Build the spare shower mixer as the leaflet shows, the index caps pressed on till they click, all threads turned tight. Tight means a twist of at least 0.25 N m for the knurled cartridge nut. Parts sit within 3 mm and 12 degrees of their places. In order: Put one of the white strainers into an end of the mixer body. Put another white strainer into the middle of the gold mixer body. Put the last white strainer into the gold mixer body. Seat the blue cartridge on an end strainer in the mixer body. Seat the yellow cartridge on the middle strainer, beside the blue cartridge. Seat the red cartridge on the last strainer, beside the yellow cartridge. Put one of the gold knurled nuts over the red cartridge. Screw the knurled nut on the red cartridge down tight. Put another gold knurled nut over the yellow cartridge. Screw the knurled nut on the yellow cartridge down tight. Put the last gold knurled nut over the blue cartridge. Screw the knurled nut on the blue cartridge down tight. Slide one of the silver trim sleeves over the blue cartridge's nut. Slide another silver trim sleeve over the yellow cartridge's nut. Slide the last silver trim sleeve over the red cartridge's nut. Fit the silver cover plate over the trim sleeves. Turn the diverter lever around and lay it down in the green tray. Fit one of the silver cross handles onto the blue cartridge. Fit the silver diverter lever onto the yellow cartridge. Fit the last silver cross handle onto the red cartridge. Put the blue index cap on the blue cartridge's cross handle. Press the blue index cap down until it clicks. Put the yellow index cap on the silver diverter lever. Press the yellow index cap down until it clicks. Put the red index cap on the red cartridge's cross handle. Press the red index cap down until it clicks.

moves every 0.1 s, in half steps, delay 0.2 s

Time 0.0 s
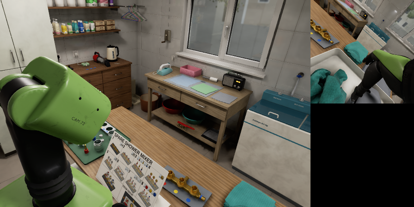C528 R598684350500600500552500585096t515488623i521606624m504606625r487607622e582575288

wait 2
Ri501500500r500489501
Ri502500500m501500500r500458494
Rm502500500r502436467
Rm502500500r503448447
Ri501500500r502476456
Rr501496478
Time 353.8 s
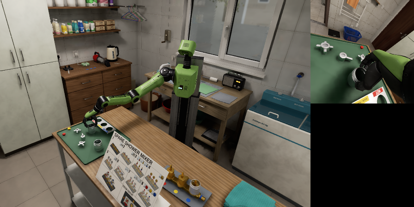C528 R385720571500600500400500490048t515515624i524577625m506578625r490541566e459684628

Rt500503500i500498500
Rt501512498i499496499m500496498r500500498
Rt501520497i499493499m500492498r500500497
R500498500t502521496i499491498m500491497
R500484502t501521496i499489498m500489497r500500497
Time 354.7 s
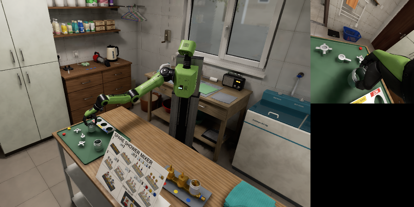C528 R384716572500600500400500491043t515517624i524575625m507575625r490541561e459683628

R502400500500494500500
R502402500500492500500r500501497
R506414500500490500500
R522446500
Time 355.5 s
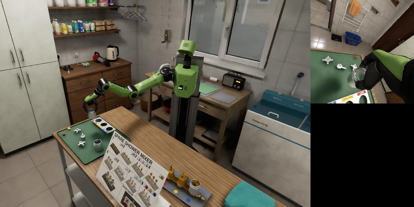C528 R390687571500600500401500485043t515517624i524575625m507575625r490542556e456673625

hold
B500500501
B499500508
B496500522
R502500498 B494500538
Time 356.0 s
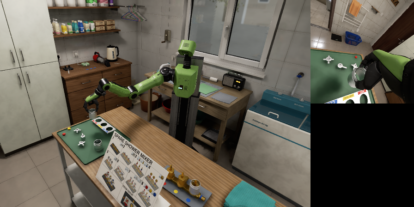C528 R390687571500600500401500485043t515517624i524575625m507575625r490542556e456674625

B492500550
R504498498 B490499560
B488499567
B488499570
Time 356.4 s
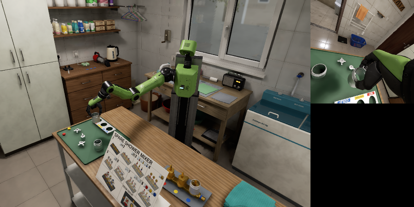C528 R402687555500600500403500475043t515517624i524575625m507575625r490542556e462674616

B489499568
B490499564
B491499557
B493500545
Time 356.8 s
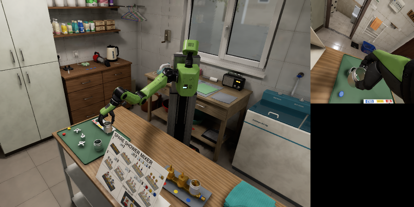C528 R431687527500600500411500455043t515517624i524575625m507575625r490542556e477674599

B495500533
R498500500 B497500517
R498500500 B502500510
R496500502 B509500517
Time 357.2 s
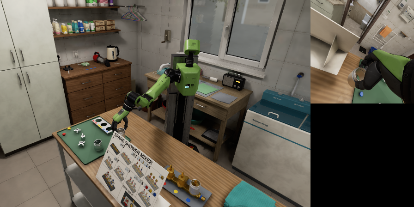C528 R453687512500600500418500443043t515517624i524575625m507575625r490542556e488674590

R500500498 B517500534
R506502492 B524501550
R508502494 B529502563
R506500498 B533502571
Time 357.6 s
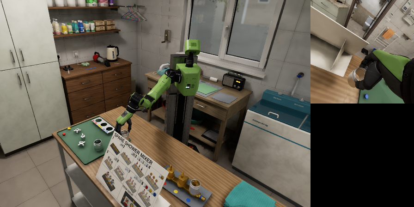C528 R461687504500600500421500439043t515517624i524575625m507575625r490542556e493674583

B535503573
R502498502 B535503573
B532502567
B528502557
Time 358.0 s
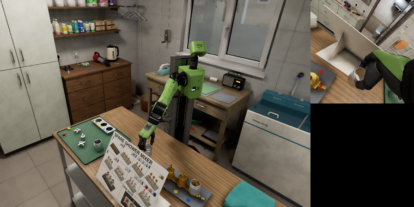C528 R502687472500600500434500425043t515517624i524575625m507575625r490542556e518674556

R496496504 B522502546
B515501530
R496496502 B507501512
R492496502
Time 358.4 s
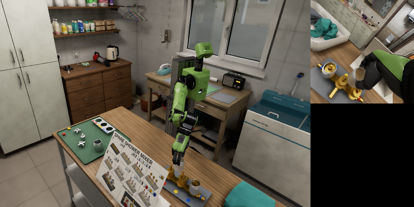C528 R543687451500600500448500414043t515517624i524575625m507575625r490542556e543674536

hold
hold
hold
hold
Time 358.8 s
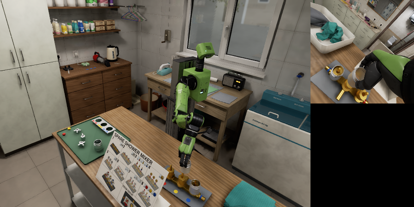C528 R547687449500600500450500413043t515517624i524575625m507575625r490542556e547674534

hold
hold
R492508504500506500500 B500500500
R486520506498512498500
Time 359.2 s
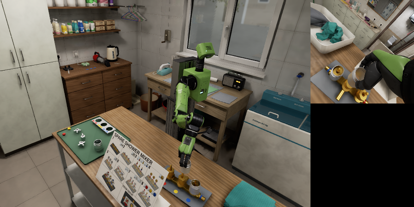C528 R547687449500600500450500413043t515517624i524575625m507575625r490542556e546674534

R488534504498512498500
R496546502498510498500
R500546502498508500500
R502536502498506500500
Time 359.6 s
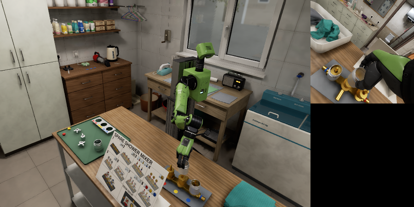C528 R545691449501600499444500417043t515517624i524575625m507575625r490542556e545676535

R500522500
R500512500t502521496i498489498m499490498r500501499
R500506500
R502502500
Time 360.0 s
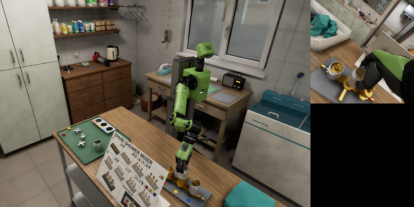C528 R545699449501600498441499420043t515517624i524575625m507575625r490542556e544681537

hold
hold
hold
R500500502
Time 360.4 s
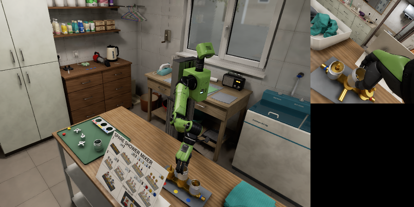C528 R545700449501600498441499420043t516517624i523575625m506575625r490543555e544681537

R500502502502502500500
R500506500
R500508500
R500510500
R500508500t500521496i499489498
R502510500
